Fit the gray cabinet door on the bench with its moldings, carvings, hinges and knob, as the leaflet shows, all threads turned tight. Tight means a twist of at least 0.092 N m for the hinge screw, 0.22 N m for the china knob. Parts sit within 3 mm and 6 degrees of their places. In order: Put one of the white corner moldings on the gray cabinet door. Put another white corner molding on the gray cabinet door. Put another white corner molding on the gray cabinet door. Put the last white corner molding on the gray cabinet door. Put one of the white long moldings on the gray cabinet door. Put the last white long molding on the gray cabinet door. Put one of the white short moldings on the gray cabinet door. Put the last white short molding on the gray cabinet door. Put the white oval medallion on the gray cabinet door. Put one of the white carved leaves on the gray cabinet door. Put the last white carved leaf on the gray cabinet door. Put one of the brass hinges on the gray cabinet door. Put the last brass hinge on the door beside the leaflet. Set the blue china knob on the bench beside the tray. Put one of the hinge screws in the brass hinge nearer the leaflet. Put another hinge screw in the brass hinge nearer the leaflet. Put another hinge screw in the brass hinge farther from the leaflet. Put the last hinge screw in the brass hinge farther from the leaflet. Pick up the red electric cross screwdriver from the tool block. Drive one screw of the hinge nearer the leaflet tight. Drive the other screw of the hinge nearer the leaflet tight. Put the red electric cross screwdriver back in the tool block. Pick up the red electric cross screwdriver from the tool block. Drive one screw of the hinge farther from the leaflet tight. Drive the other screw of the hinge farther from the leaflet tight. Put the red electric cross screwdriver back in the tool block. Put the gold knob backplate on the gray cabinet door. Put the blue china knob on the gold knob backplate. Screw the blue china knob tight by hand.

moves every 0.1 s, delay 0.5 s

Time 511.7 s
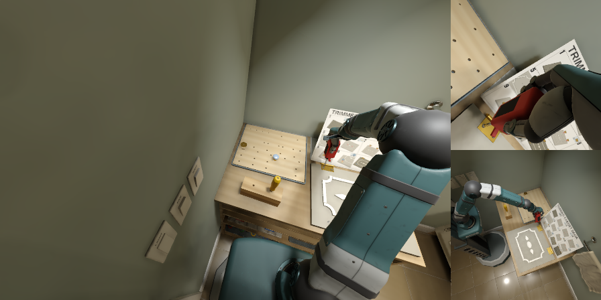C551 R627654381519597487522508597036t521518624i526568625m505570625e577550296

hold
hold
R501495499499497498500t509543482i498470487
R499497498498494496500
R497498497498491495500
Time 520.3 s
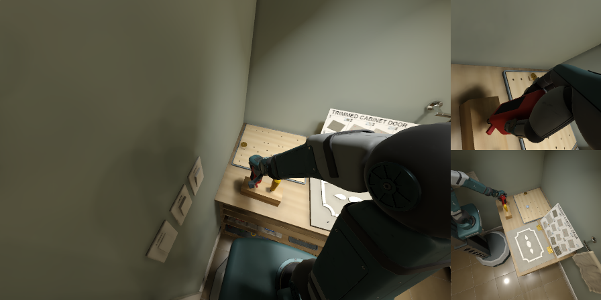C551 R533658346514599501467503594036t520519624i520570626m506571625e546532270

R503499500499515510500
R502499500499514509500
R502499500499513508500t500505499
R502499500500510507500t499505499
R502499500500508505500
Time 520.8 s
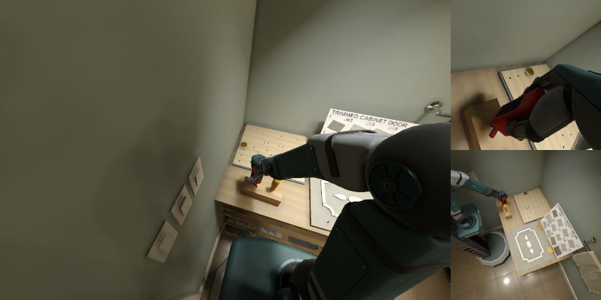C551 R533658347501600498487502599039t518518625i520571626m504572625e547532270

R501499500
hold
R500499500500500500500i500494499m500501500
hold
R500500500t500504500i500496499
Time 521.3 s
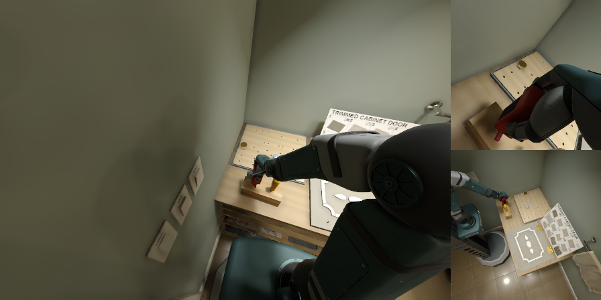C551 R534658347487599498506503600039t517517625i520571626m504572625e547532270

Rt500501500i500499500m500499500
Rt500499500i500501500m500501500
Rt500497500i500503500m500503500
Rt500495500i500505500m500505500
Rt500484499i500519499m500516500
Rt500488499
Ri500512499
Rt499499500m500504500
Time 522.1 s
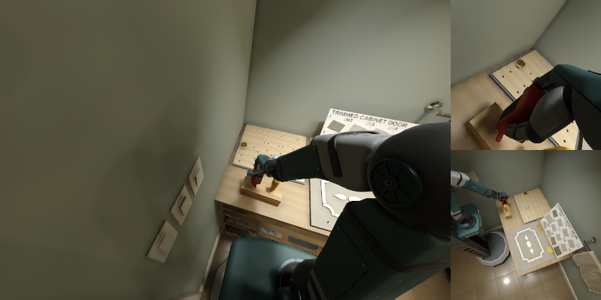C551 R534658347486599498509503600042t516516625i521572626m504574625e547532270

hold
hold
hold
R500499500
R500497500
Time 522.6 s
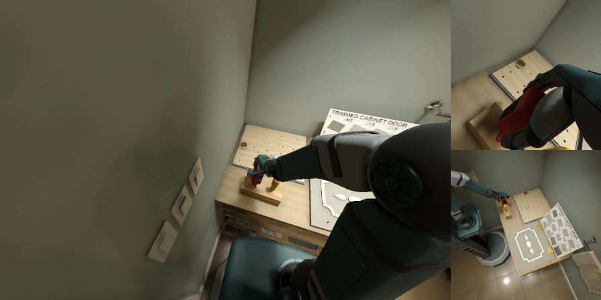C551 R534658347486599498509503600072t515503624i521590625m504590625e547532270

R500493500
R500484500
R500475500
R500468499
R500464499
R500466500
R500472500
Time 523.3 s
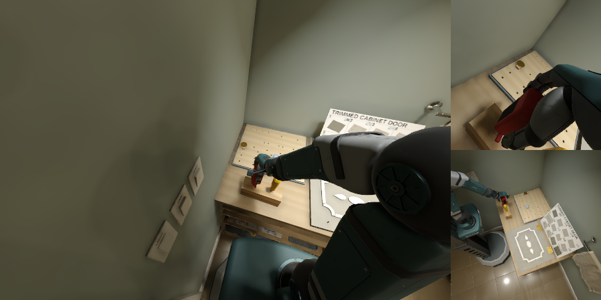C551 R534656347486599498509503600072t515503624i521590625m504590625e548532269

R500484500
R500494500
hold
hold
hold
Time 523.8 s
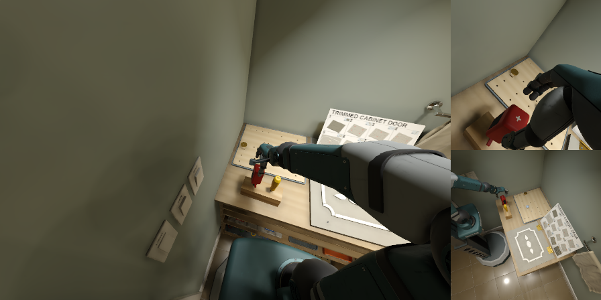C551 R534639347486599498509503600072t515503624i521590625m504590625e549530253

R500497500e500496501
R500491500e500490501
R500484500e500483501
R500478500e500479500
R500473500e500478497
R500474500e500478497
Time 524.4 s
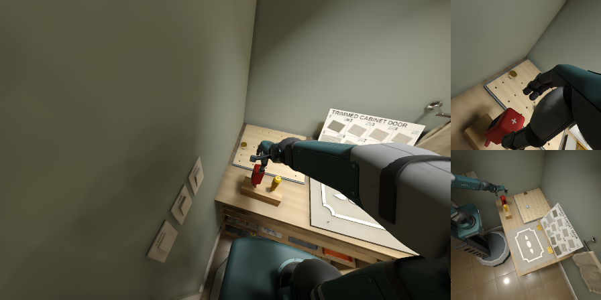C551 R534636347486599498509503600072t515503624i521590625m504590625e549530250

R500476500e500479498
R500479500e500479501
R500478500e500478500
R500478500e500478501
R501478500e500478501
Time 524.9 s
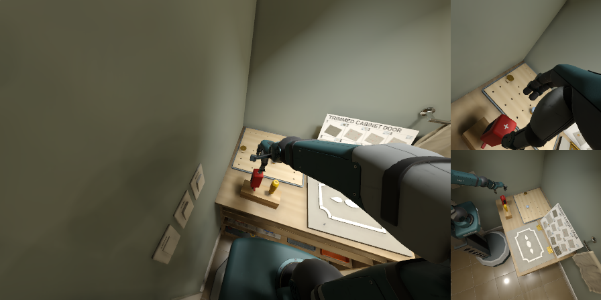C551 R534635347486599498509503600072t515503624i521590625m504590625e550531249

R501479500e500478501
R500478500e500478500
R500478500e500478500
R500478500e500478500
R500480500e500478502
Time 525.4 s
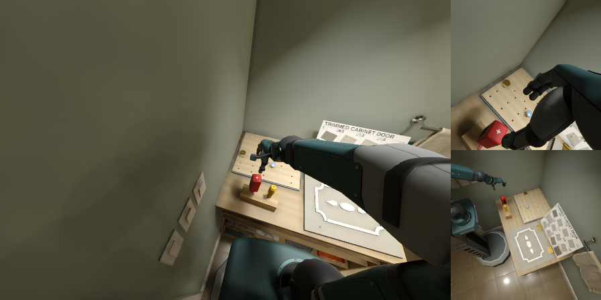C551 R534635347486599498509503600072t515503624i521590625m504590625e550531248

R500484500e499478505
R500491500e499485505
hold
hold
hold
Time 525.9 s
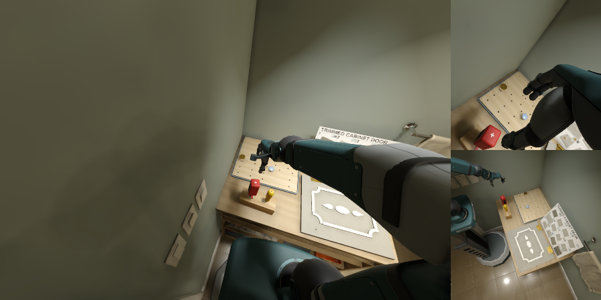C551 R534635347486599498509503600072t515503624i521590625m504590625e550531248

hold
hold
hold
Rt500497501i499504501m500488497
Rt500492500i497510500m501466483
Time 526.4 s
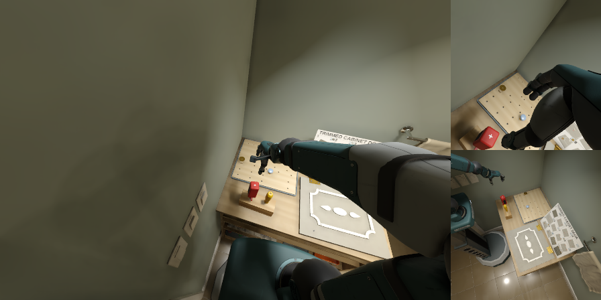C551 R534637347486599498509503600072t515503624i521590625m504590625e549530250

Rt501487499i496513499m501458464
Rt501488498i496510498m502470458
Rm501486472
Rm501496488
Rm500498493
hold
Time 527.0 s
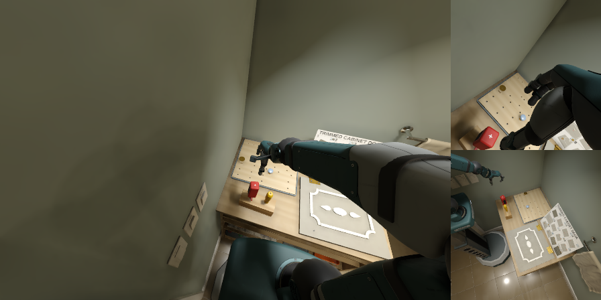C551 R534637347486599498509503600069t515498625i519598625m505566615e549529250

Rm500500496
hold
R500501504t500515502i500489501
R499502511t500517499i500487501
R499507520500499499500t500516497i500488499
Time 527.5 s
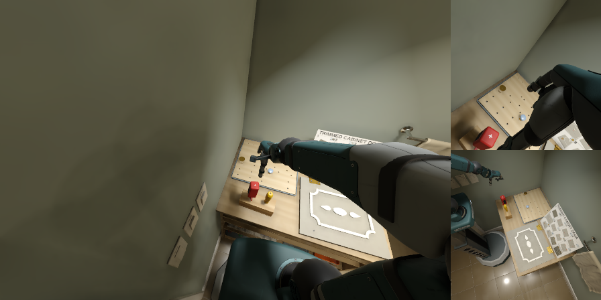C551 R534637347486599498509503600070t515488623i516603625m506543577e549530250

R498516528500498498500t500511490i500491490
R498526533501497498500t500511484i500489482
R497534535501497498500t501513494i500491497m500500499
R497540534501498498500t499500499i499500497m501500500
R498543532501498498500t499501498i500499497m501500500
R498544531501497498500t500509495i502488493m500500498
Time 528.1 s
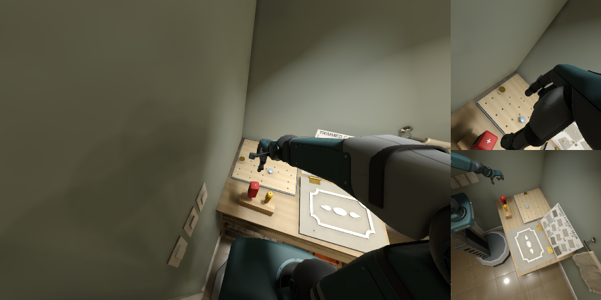C551 R534638351487599498508503600048t516504623i516590626m506543574e549530255

R498544530501497498500t499499497i500500496m499500500
R498545529502498498500t500503500i500497499m499500500
R498546528502498498500t500495498i499505497m500500501
R498546528501498498500
R498546529501498498500i500503498
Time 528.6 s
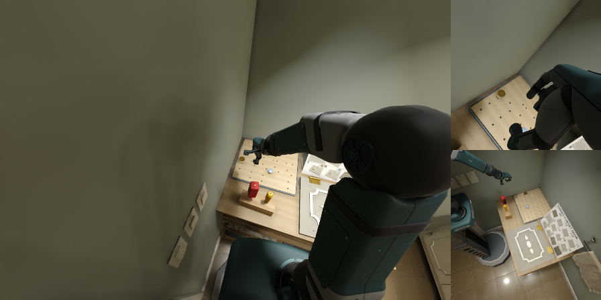C551 R532656368490599497503503600032t516514613i515580614m507543574e546537283

R498546529501498498500
R499545528501497498500
R499545529502497498500
R498544529
R498544530501498499500
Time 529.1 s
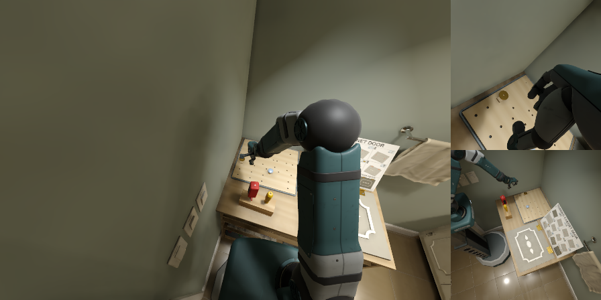C551 R531680383494600498499502600029t516517608i516577608m506543574e544553308

R498543531501498498500
R498539531501498498500
R498533529501498499500
R499525526502499499500
R499518522
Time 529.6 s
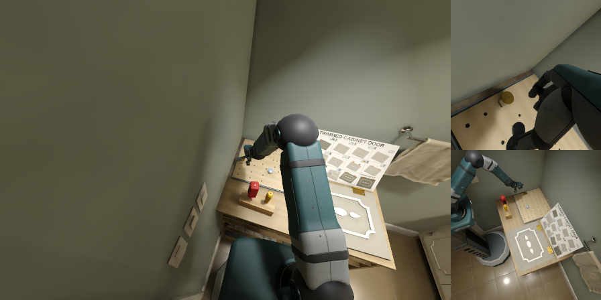C551 R530704399497600499494501600030t516515607i516578608m506543574e542576325

R499511518
R499506514
R500504510
hold
hold
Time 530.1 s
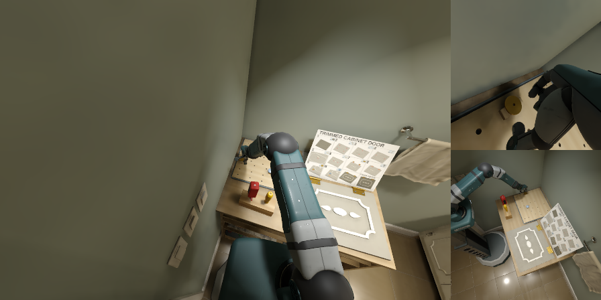C551 R529723414500600499491501600030t516515607i516578608m506543574e541600333

hold
hold
R499509500
R499518501
R500520500
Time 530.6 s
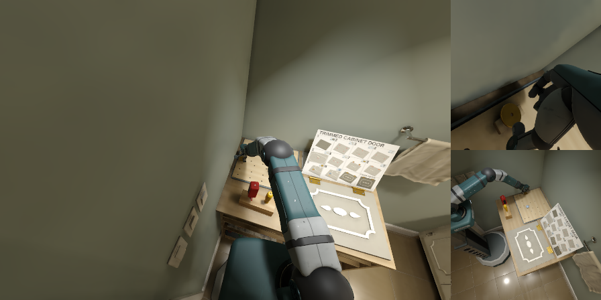C551 R529727420500600500491500600030t516515607i516578608m506543574e541608334

R500515500
R500509500
R500505500
R500502500
hold
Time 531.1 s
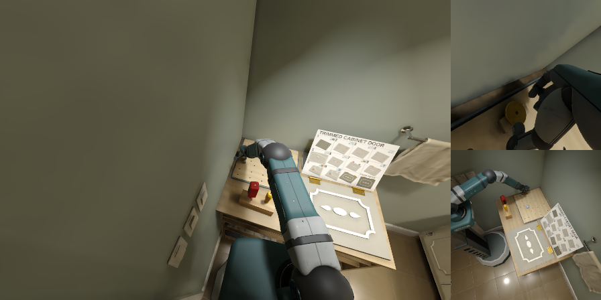C551 R529732420500600500491500600030t516515607i516578608m506543574e541613334

hold
Rt501504499i501495500
hold
Rt501504499i501495500
Rt500505500i500495500
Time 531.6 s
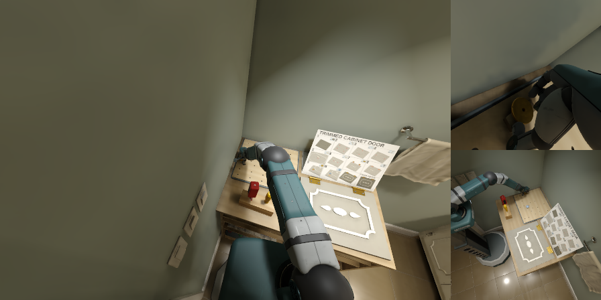C551 R529735420500600500491500600030t516515607i516578608m506543574e541616334

Rt500504500i500495500
Ri500495500
Ri501495500
Rt500498500i500499500
Rt500501499i500498499m500500498
Rt500503499i500497498m500500497
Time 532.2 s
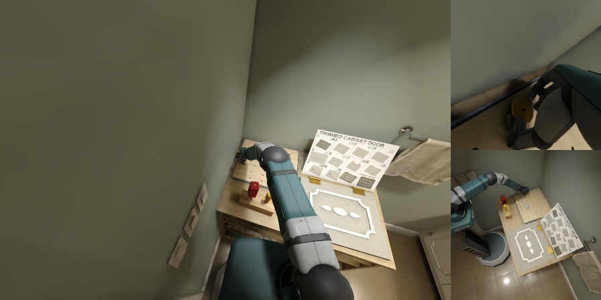C551 R529735420500600500491500600021t516521607i517571608m506543574e541616334

Rm500500497
Rt500504499i501494498m500500497
Rm500500497
Rm500500497
Rm500500497
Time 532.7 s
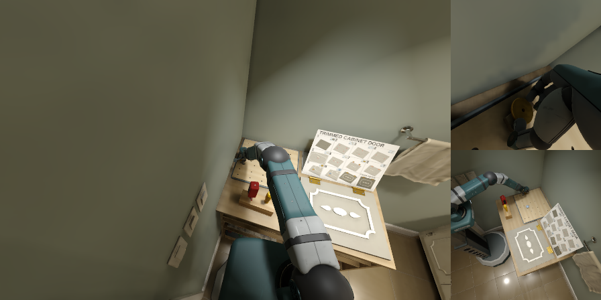C551 R529735420500600500491500600020t516521607i517569608m506544573e541616334

R500498500
R500494500m500500497
R501488501
R502482502
R508477499m500501498
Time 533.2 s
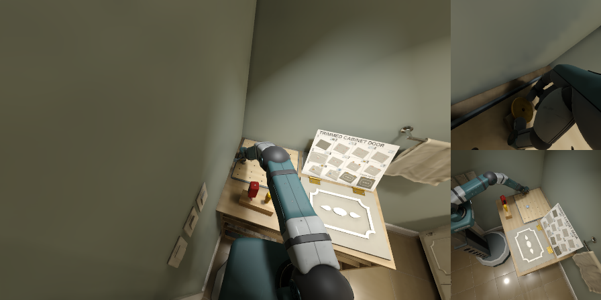C551 R529735420500600500491500600019t517522607i517569608m506544568e541616334

R517472492499502500500
R527472482499504500500
R533477472500505500500
R536483465500506500500
R537487461499507500500
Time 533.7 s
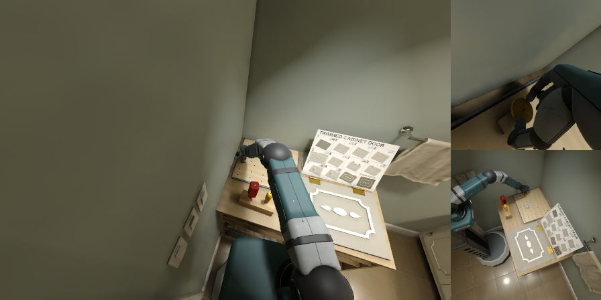C551 R529729421500600500491499600019t517522607i517569608m506544565e541612334

R537489459499507500500
R536492459499507500500
R536494458500507500500
R535495458500507500500
R535496457499508500500
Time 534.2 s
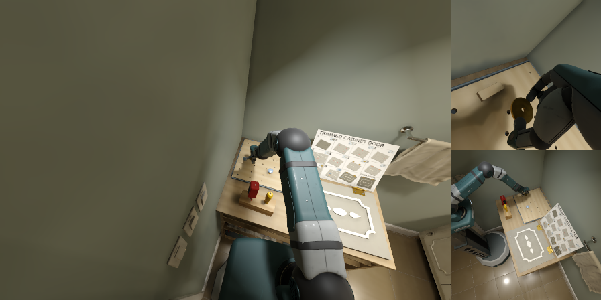C551 R544717408500600500499500600020t517522607i517569608m506545563e548593332

R535497457499508500500
R535498457499509500500
R535499456499509500500
R535500455500510500500
R534501456500510500500
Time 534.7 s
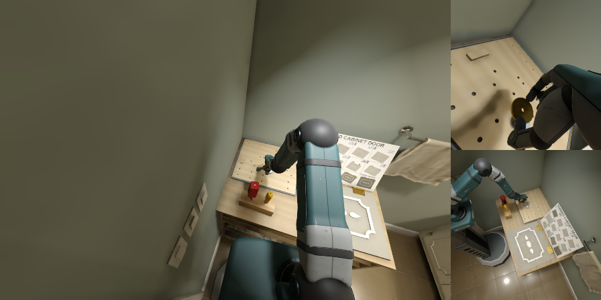C551 R562713386500600501513499599020t517522607i517569608m506545563e558579326

R534502456499511500500
R533502455499511500500
R533503454500512500500
R533505454500513499500
R533506454500513500500
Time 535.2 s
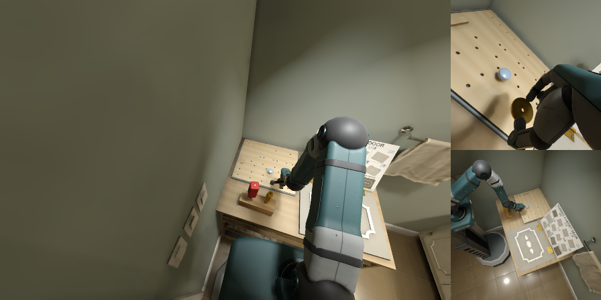C551 R581713361500600500531500595020t517522607i517569608m506545563e572573320

R532507454499514500500
R531509453499514500500
R529512453500515499500
R527514455500514499500
R523516459499513500500
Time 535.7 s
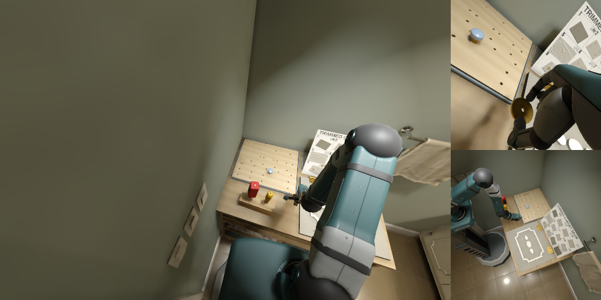C551 R596714340500600501549500587020t517522607i517569608m506545563e584573315

R517516466499511500500
R511516473500508500500
R507515481500505499500
R503514489500503500500
R501512494
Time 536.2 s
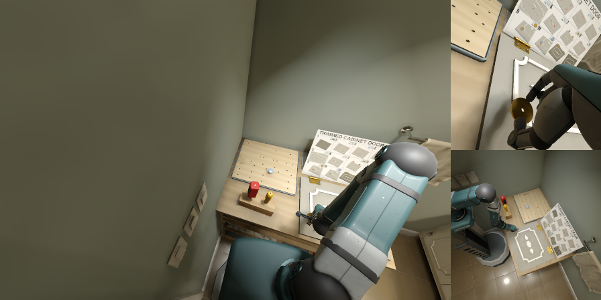C551 R611721315500600500572500570020t517522607i517569608m506545563e605582304

R501509498
R501506499
R500503500500500500500
hold
hold
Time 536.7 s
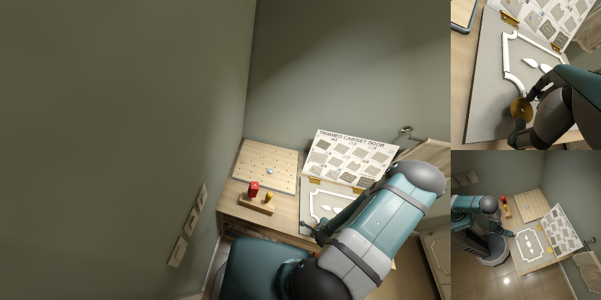C551 R614729306500600500578500563020t517522607i517569608m506545563e613591301

hold
R502501499500502501500
R503502499500504502500
R502504499
R501505500500501501500
R500504500
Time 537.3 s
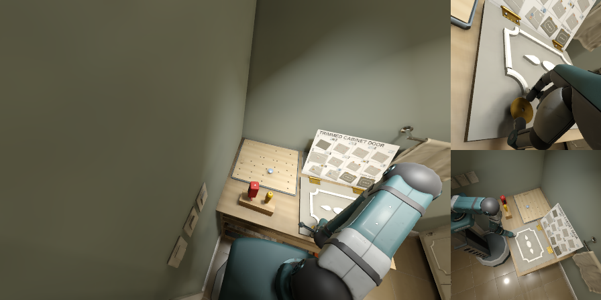C551 R614730306500600500578500563020t517522607i517569608m506545563e614593301

R500503500
R500502500
hold
hold
hold
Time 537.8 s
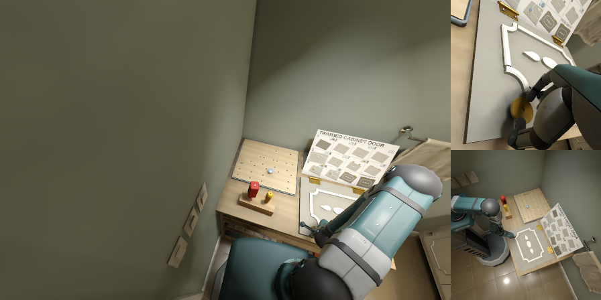C551 R615732306497600500580502560020t517522607i517569608m506545563e614594301

R500503500t499504498i501494499
R500506500
R500507500
R500505500
hold
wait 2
